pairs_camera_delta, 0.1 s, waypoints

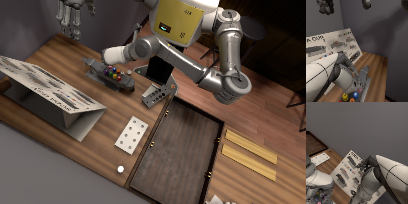R -223 -256 512, -19 41 89, -34 82 -46, 104, tips 9 -10 133, 25 112 135, 7 113 135, -11 113 131. L -195 -204 712, -34 -10 94, 92 -24 30, 5, tips 16 -35 134, 17 -66 136, 7 -47 80, -11 -44 71. Base. Camera 766, 19 -42 -89

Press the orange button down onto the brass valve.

R: position x=-1 y=+1 z=+0 rotation rx=-0.1 ry=-0.1 rz=+0.0 | L: position x=+6 y=-4 z=-12 rotation rx=-5.7 ry=-0.1 rz=-6.8 grip=-5 thumb thumb_x=+0 thumb_y=-4 thumb_z=+0 index index_x=+0 index_y=+5 index_z=+0 middle middle_x=+0 middle_y=+0 middle_z=+0 ring ring_x=+0 ring_y=+0 ring_z=+0 | base forward=+0 left=+0 turn_left=+0.0
